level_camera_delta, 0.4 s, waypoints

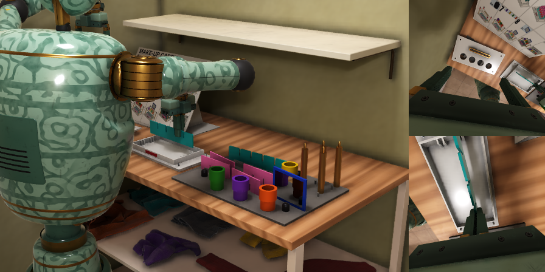R -88 602 1771, 1 100 0, 73 0 69, 3. L -405 365 2059, 0 100 0, 88 0 -47, 110. Base. Camera 685, 0 33 94, 100 1 0

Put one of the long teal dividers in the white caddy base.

R498502501500500501497 L500500500 B500500500
